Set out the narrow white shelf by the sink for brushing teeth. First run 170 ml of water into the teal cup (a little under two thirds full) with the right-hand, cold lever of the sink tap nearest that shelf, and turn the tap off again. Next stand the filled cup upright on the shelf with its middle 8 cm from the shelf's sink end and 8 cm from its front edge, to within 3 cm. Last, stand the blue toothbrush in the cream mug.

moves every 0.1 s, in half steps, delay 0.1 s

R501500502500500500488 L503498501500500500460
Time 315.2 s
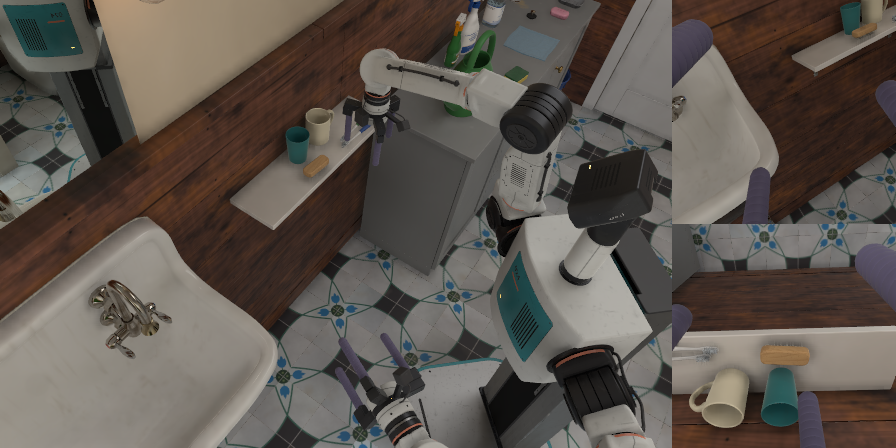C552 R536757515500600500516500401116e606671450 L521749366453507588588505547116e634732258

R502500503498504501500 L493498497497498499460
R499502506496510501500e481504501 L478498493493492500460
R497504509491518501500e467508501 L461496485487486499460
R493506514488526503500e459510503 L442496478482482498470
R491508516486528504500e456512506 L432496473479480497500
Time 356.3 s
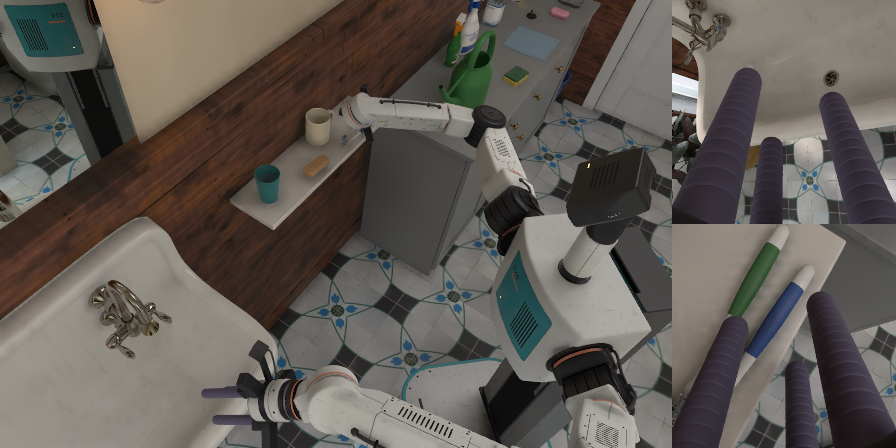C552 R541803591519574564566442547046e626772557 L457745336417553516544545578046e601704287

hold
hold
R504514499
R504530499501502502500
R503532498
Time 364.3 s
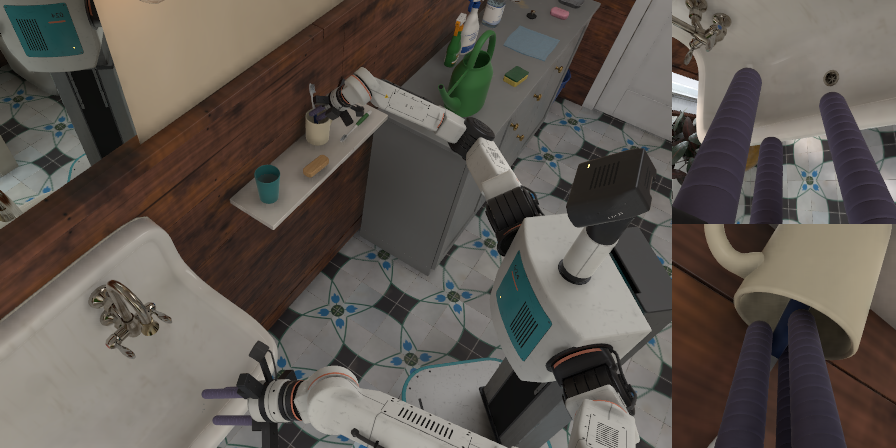C552 R497788582447576538556564448015e619783555 L457745336417553516544545578046e601704287

R503496498501500502509
hold
hold
hold
hold
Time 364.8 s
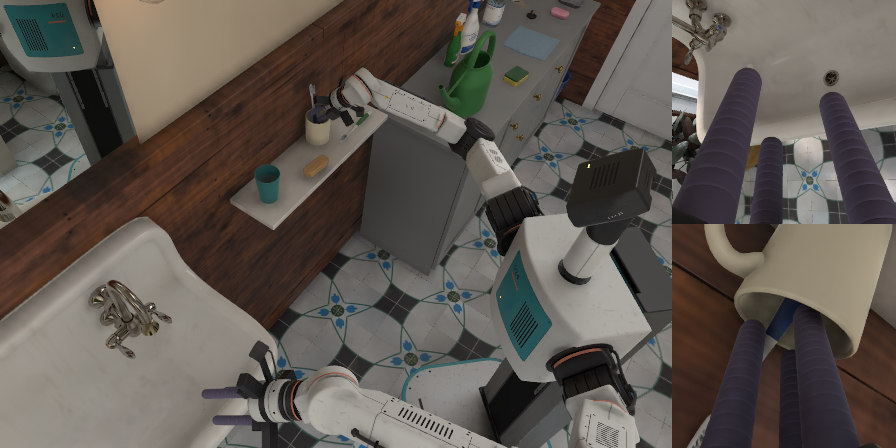C552 R497788582447576538555565448024e619783555 L457745336417553516544545578046e601704287

R503496498
R514486488
R527476480
R539470472
R549464465
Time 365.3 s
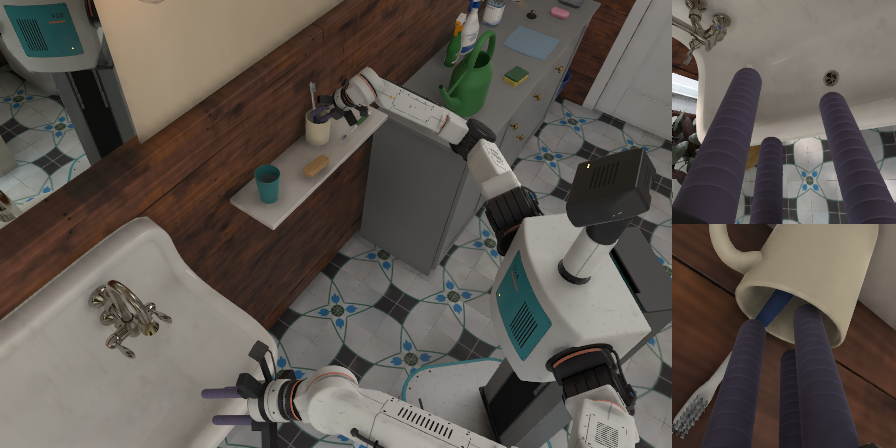C552 R501785579447575538555565448024e621784555 L457745336417553516544545578046e601704287

R561460455
R569458449
R569460449
R564462452
R551472464
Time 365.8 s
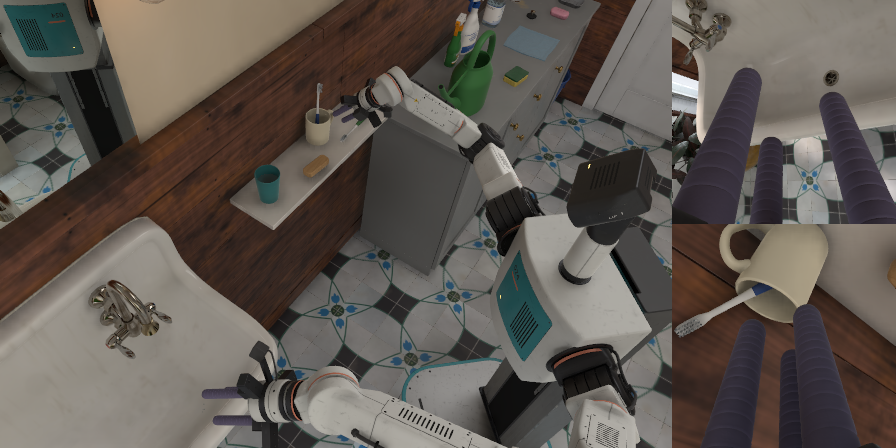C552 R518775567446575538555566448024e628787554 L457745336417553516544545578046e601704287

R534480475
R517490486
R508496494
R503498498
hold
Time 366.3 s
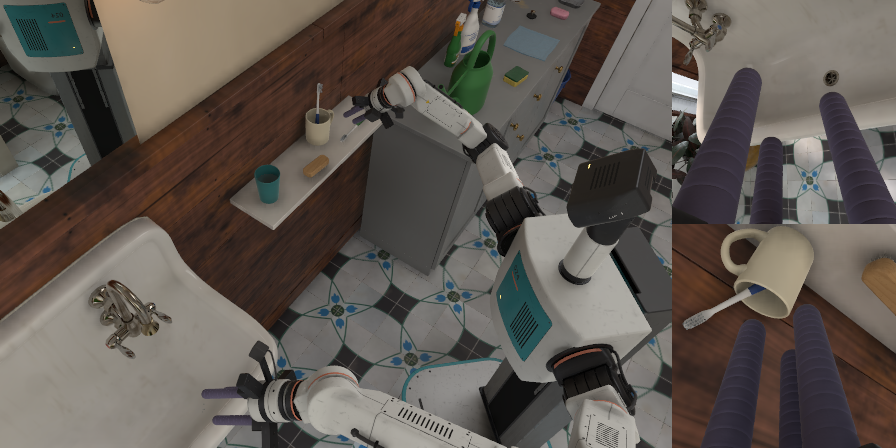C552 R524771563447575538555565448024e631787554 L457745336417553516544545578046e601704287

hold
hold
hold
hold
hold
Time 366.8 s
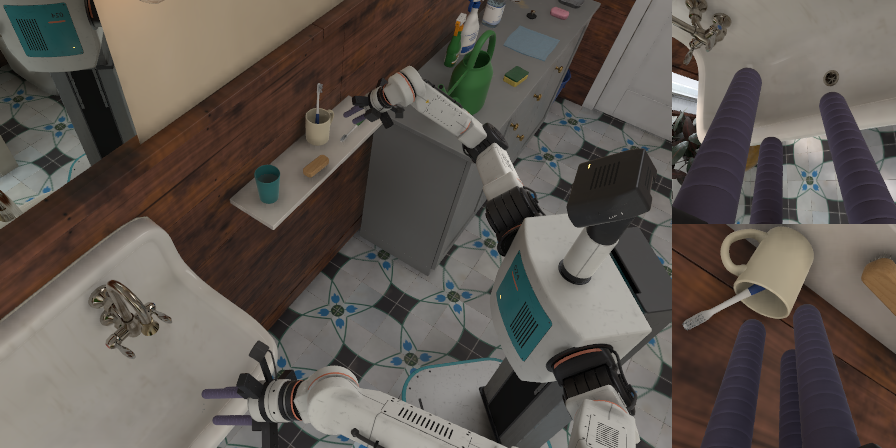C552 R524771563447576538555565448024e631787554 L457745336417553516544545578046e601704287

hold
hold
hold
hold
hold
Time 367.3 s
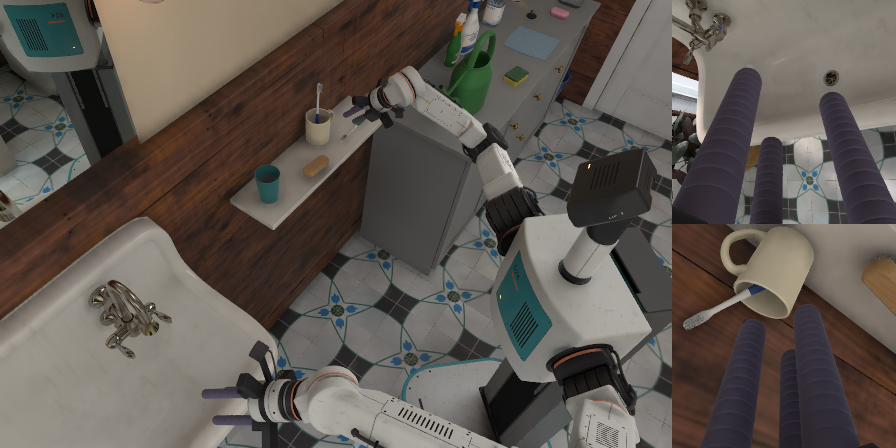C552 R524771563447576538555565448024e631787554 L457745336417553516544545578046e601704287

hold
hold
hold
hold
hold
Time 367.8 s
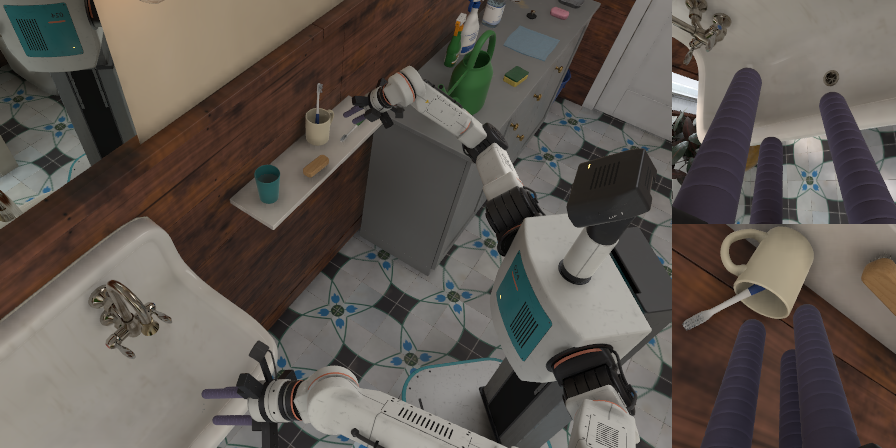C552 R524771563447576538555565448024e631787554 L457745336417553516544545578046e601704287

done
